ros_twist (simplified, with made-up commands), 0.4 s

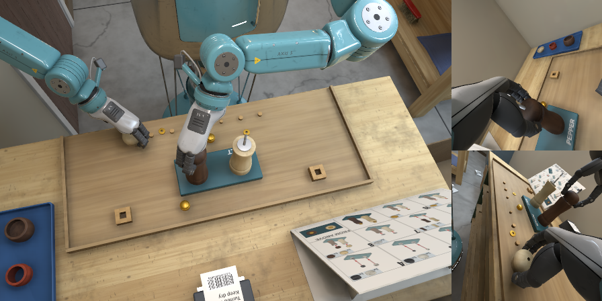R 302 -269 30, 0 0 -100, 70 71 0, 47, tips 15 15 124, 24 78 126, 6 77 126. L 447 -126 167, 0 0 -100, -82 57 0, 45, tips 15 -16 124, 24 -76 125, 7 -76 125. Base. Camera 735 -155 819, -39 13 -91, 24 97 4

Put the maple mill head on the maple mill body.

right_twist: {linear: {x: 0.000, y: 0.000, z: 0.000}, angular: {x: 0.00, y: 0.00, z: 0.00}}
right_gripper: {position: 0.042}
right_thumb: {thumb_x: 0.000, thumb_y: 0.004, thumb_z: -0.001}
right_index: {index_x: 0.000, index_y: -0.004, index_z: -0.001}
right_middle: {middle_x: 0.000, middle_y: -0.003, middle_z: -0.001}
left_twist: {linear: {x: 0.000, y: 0.000, z: 0.013}, angular: {x: 0.00, y: 0.00, z: 0.00}}
left_gripper: {position: 0.060}
left_thumb: {thumb_x: 0.000, thumb_y: 0.016, thumb_z: 0.000}
left_index: {index_x: 0.000, index_y: -0.016, index_z: 0.000}
left_middle: {middle_x: 0.000, middle_y: -0.019, middle_z: 0.000}
cmd_vel: {linear: {x: 0.000, y: 0.000}, angular: {z: 0.000}}
